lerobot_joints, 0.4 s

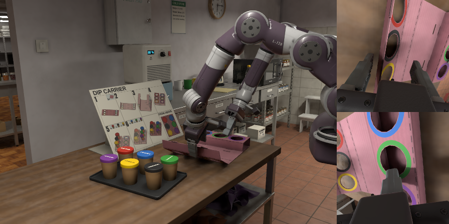R joints 1 36 23 96 71 33 -63, 503 -85 58, 21 51 -84, 0 -86 -52, 0. L joints 13 37 17 95 55 38 -57, 506 176 76, 20 -48 -86, 0 -87 49, 70. Torso joints 732. Base. Camera 18 1100 447, 54 -81 -23, -83 -55 -1
{"right_j1.pos": 1.3, "right_j2.pos": 36.3, "right_j3.pos": 22.5, "right_j4.pos": 96.0, "right_j5.pos": 71.4, "right_j6.pos": 32.6, "right_j7.pos": -62.6, "right_grip.pos": 0, "left_j1.pos": 13.1, "left_j2.pos": 37.4, "left_j3.pos": 17.3, "left_j4.pos": 95.3, "left_j5.pos": 55.3, "left_j6.pos": 38.3, "left_j7.pos": -57.2, "left_grip.pos": 74, "t1.pos": 731.6, "forward.pos": 0.0, "left.pos": 0.0, "turn_left.pos": 0.0}

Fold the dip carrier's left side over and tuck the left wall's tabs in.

{"right_j1.pos": 1.2, "right_j2.pos": 36.6, "right_j3.pos": 22.7, "right_j4.pos": 95.9, "right_j5.pos": 71.3, "right_j6.pos": 32.1, "right_j7.pos": -62.7, "right_grip.pos": 0, "left_j1.pos": 10.6, "left_j2.pos": 39.1, "left_j3.pos": 19.4, "left_j4.pos": 94.1, "left_j5.pos": 60.6, "left_j6.pos": 37.2, "left_j7.pos": -60.4, "left_grip.pos": 74, "t1.pos": 731.0, "forward.pos": -0.1, "left.pos": 0.1, "turn_left.pos": 0.0}
